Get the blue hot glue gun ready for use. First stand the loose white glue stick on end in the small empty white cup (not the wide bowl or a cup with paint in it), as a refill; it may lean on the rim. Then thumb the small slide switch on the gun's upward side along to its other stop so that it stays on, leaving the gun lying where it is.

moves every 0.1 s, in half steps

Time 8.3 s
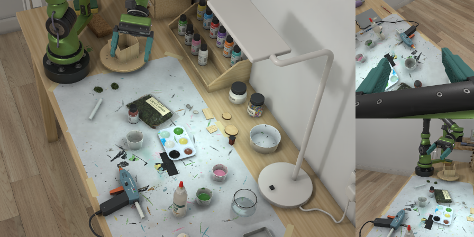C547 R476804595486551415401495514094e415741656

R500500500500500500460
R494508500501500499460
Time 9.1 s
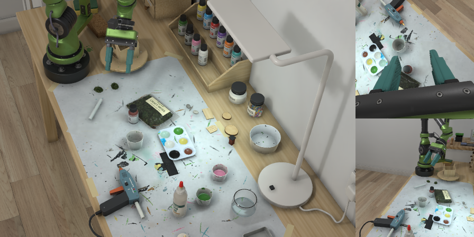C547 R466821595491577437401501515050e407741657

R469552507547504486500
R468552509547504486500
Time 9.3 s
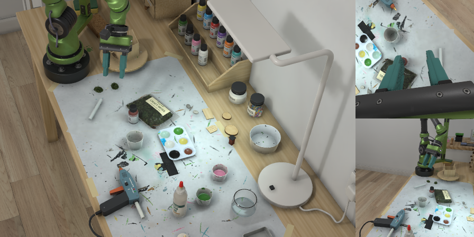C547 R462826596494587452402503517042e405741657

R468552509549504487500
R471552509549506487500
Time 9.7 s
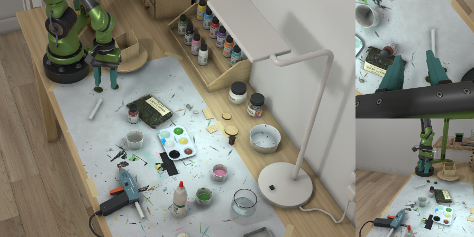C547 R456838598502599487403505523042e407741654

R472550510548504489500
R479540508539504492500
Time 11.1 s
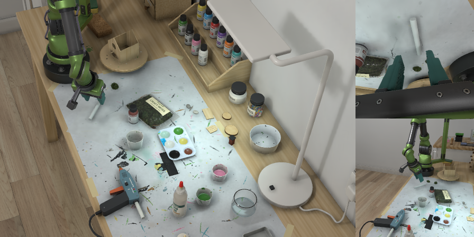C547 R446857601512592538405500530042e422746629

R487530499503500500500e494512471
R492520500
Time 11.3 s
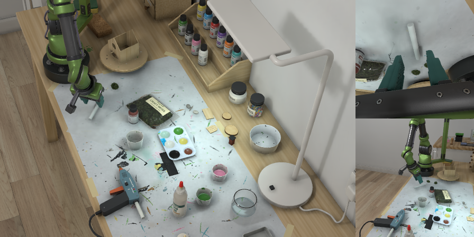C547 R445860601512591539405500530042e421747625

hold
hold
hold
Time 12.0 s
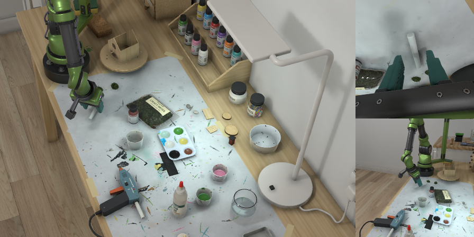C547 R445867600512591539404500530042e422750620

R500530497
R499520499
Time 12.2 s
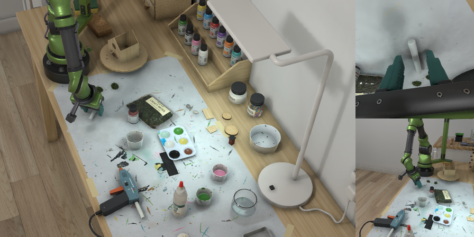C547 R445870600512591539405500530042e422751617

hold
R500502500
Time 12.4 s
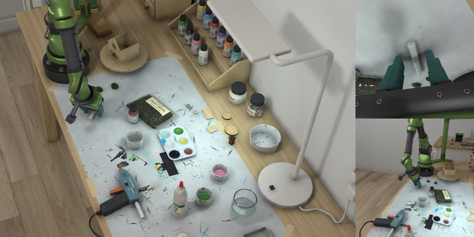C547 R444870600512591539405500530042e422752616

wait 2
R500500500500500500460
R500500500500500500460
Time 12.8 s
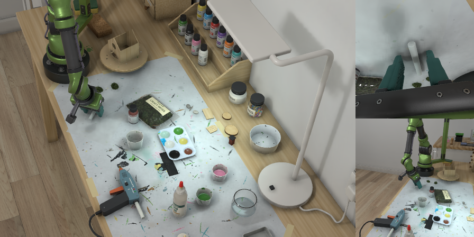C547 R445870600512591539405500530042e423752616

R500500500500500500460
R500500500500500500465
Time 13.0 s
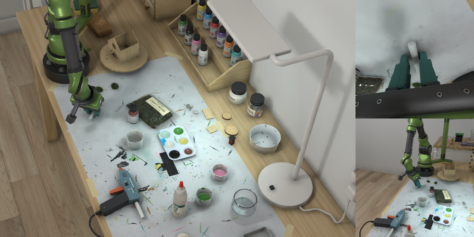C547 R445870600512591539405500530014e423752616

hold
hold
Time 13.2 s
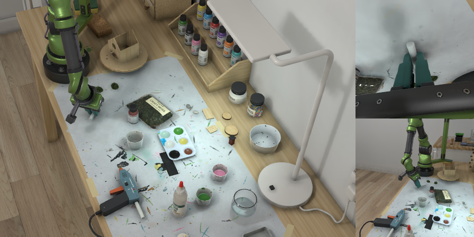C547 R445870600512591539405500530010e423752616

R501490499
R504474496499500499500
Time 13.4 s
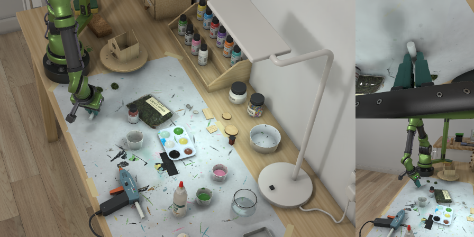C547 R445869599512591539405500530010e422752617

R512456487486498498500e501474550
R523442475467494495500e497462584
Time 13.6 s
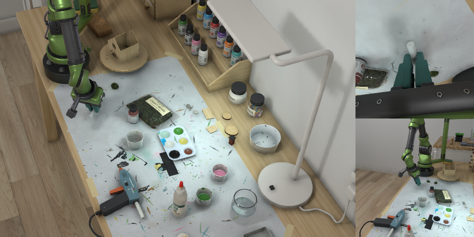C547 R446863598513594531404504528010e422749622

R531438466453488493500
R536440457444488493500
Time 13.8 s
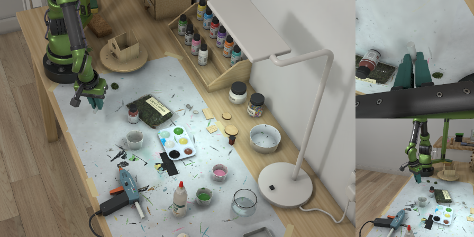C547 R450856593514598513403511522010e421744633

R541446451440486495500
R545452449440486498500
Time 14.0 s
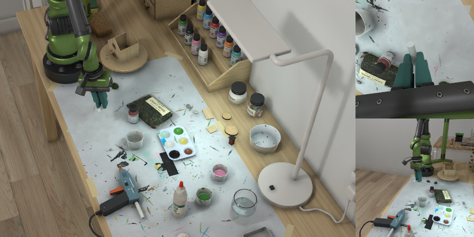C547 R455851588516598491402517514010e420742642

R545460449445488499500
R540470455453490501500
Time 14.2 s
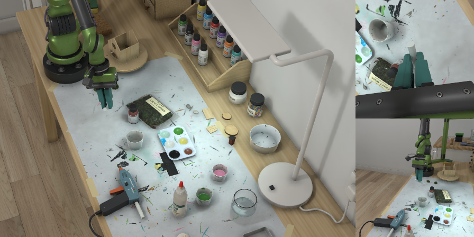C547 R460847582517595472402519506010e419741648

R536476460458492502500
R534480466463494502500
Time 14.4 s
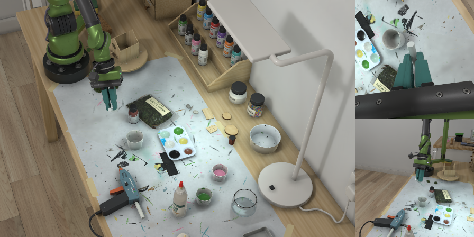C547 R464844578517589458402518500010e419741649

R531484471470496503500
R526488475473496503500
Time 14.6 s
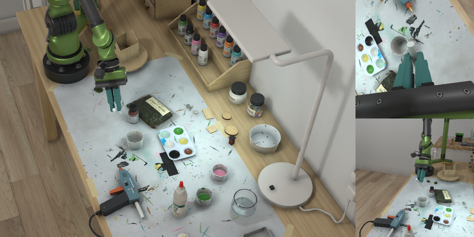C547 R467843575516585449401517496010e420741648

R523490475473496503500
R523490475473496503500
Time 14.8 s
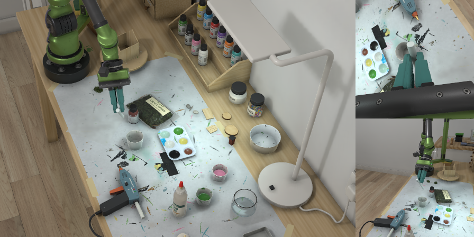C547 R469842573516580442401515493010e421741647

R528490469471496506500
R532492464466496507500
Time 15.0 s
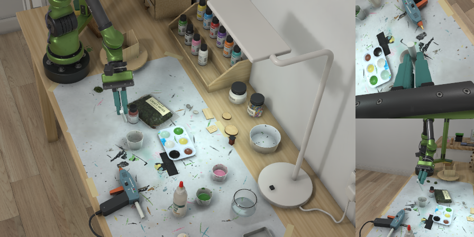C547 R473841569515573433401511490010e424742645

R536492463463496505500
R538492464469496504500
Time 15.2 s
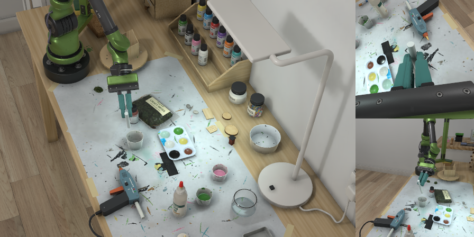C547 R477840565515564424401508487010e428743641

R537496468479498503500
R524502479489500501500
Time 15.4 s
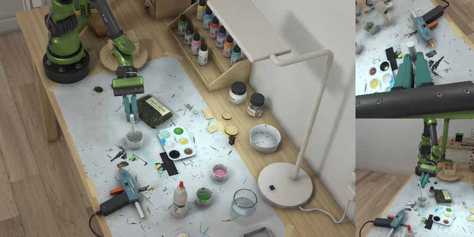C547 R480840562515559420401506486010e432745637

hold
R501500499
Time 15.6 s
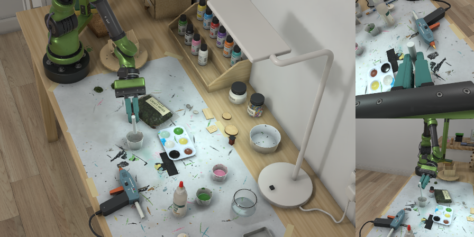C547 R481840561515558420401506486010e434746636

hold
hold
R499510499
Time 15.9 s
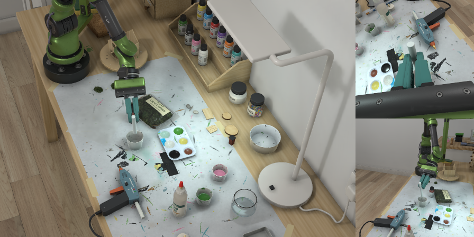C547 R481840561515558420401506486010e434746636

R500526497
R500542494
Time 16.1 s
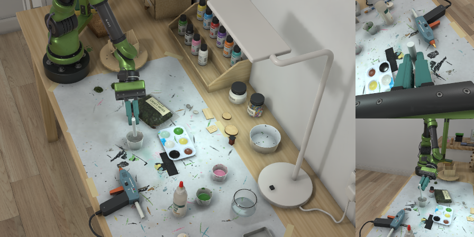C547 R481844561515558420401506486010e435747634

R498552493
R498550493
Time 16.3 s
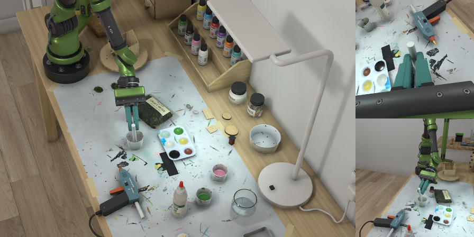C547 R481850560514558420401506486010e439749630

R498538496
R500526497
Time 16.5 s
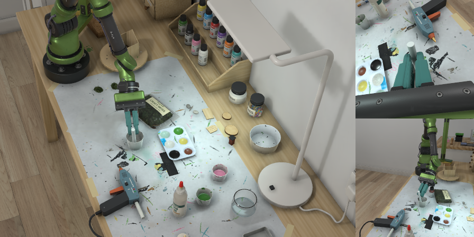C547 R481854559515558420401506486010e441751627

R501518499
R500510500
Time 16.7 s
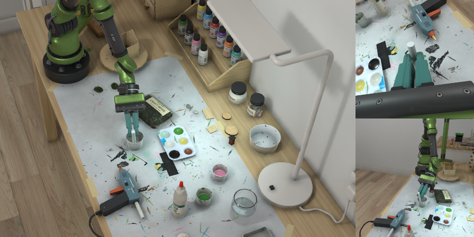C547 R481855559515558420401506486010e443753625

hold
R500502500
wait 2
R500500500500500500519
hold
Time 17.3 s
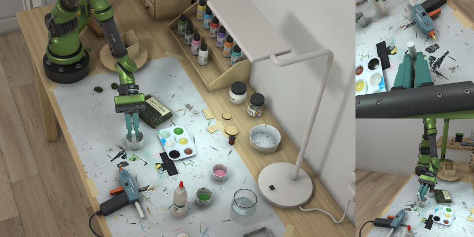C547 R481856559515558420401506486010e443753625

hold
hold
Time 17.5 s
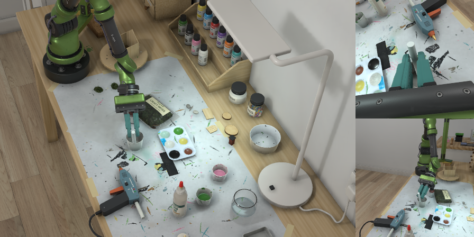C547 R481856559515558420401506486022e443753625

hold
hold
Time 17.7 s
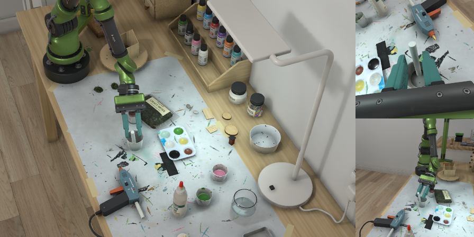C547 R481856559515558420401506486029e443753625

hold
hold
R497488516
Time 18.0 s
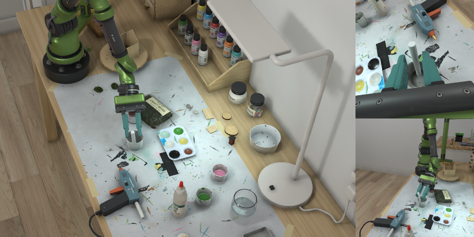C547 R480855560514558420401506486029e443753625

R493474529
R482450526503496503500
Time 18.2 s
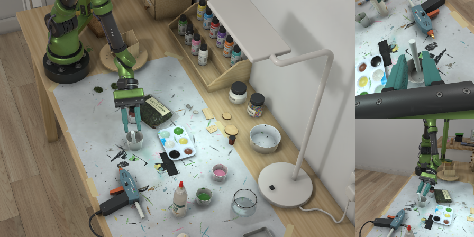C547 R479852563515558420401506486029e441751628

R470432513507494504500
R467438473510490504500
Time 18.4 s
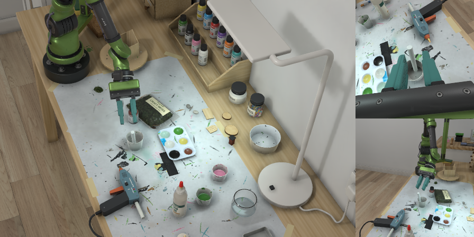C547 R476844564516561423402505483029e433746635

R471460434513486506500
R480486409516484509500
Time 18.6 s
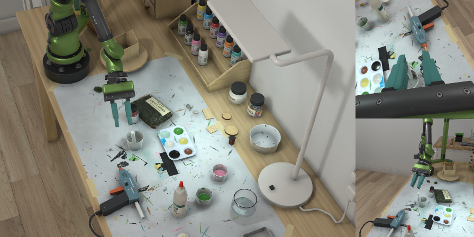C547 R473840555519566427403503478029e429744637

R492508407515484508500
R499516429512488505500
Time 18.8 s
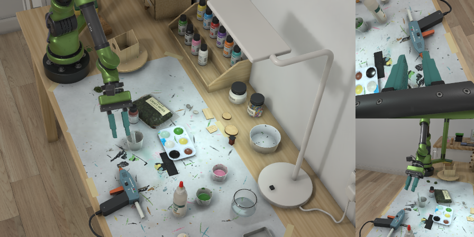C547 R472842545521570432404502472029e430746632

R502518453507492504500
R504516466506494503500e517516472
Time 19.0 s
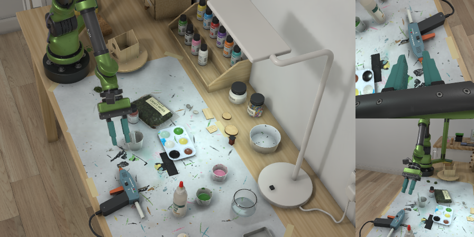C547 R473844540522572435405501469029e433748628

R504516466506494503500e518516474
R505514464504494504500e502516464
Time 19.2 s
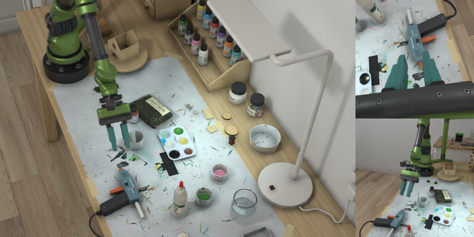C547 R473846537523574436406501467029e435750625

R506524457506492505500e476524440
R510538444510490507500e458540412
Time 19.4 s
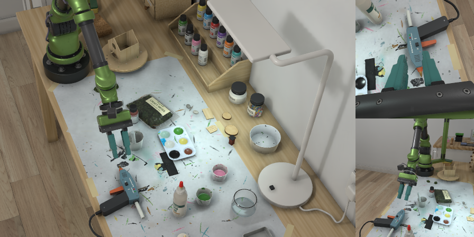C547 R474849531523576439406500465029e432752619

R512544441512490505500e466550413
R512538454507492504500e490542442
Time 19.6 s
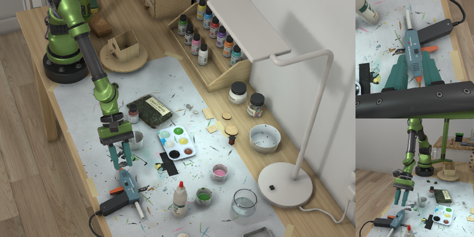C547 R475854525524579443408501462029e428758609

R508526470e508526470
R504512487
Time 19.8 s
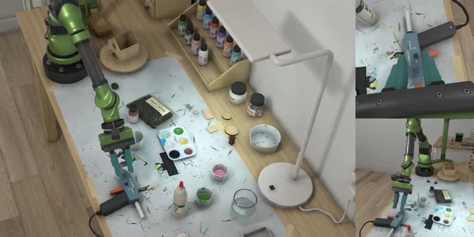C547 R476856522524579444408500461029e428761605

hold
hold
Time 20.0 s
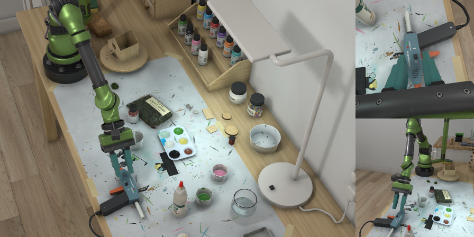C547 R476856522524579444408500461029e429761605

hold
hold
R503514497500500500471
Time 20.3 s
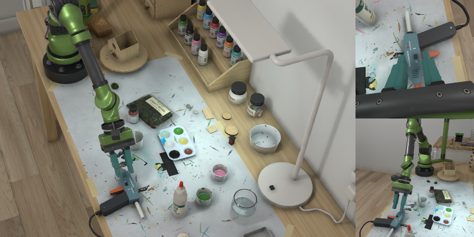C547 R476856522524579443408500460029e429761605

R504526496
R501526496
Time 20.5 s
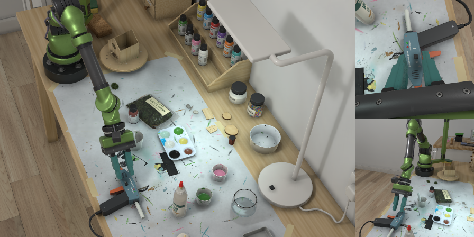C547 R476859522524579444408500461024e431763604

R501522496
R503516494
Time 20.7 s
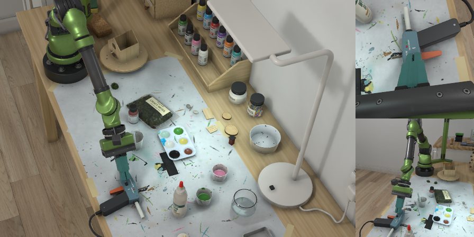C547 R476862521524579444408500460000e433764603

R504510493
R502504491
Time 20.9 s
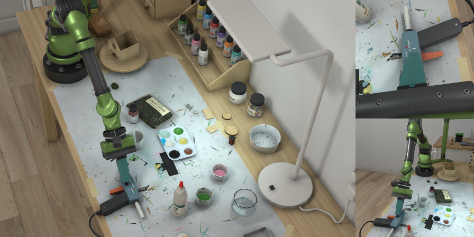C547 R477863521524579444408500460000e433765602

R504500490
R505500491
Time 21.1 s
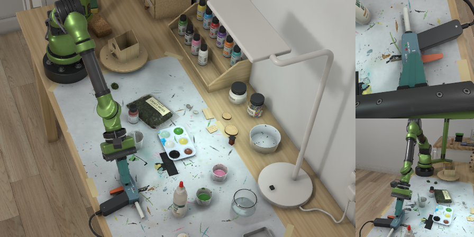C547 R477863520524579443408500461000e433766602

R504500490
hold
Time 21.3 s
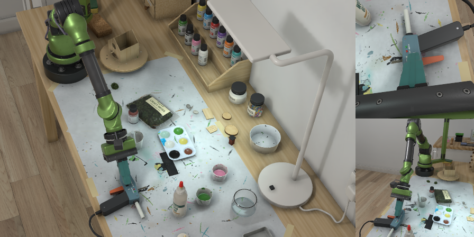C547 R478863519524579444408500460000e432767601

R500498497
R499488501
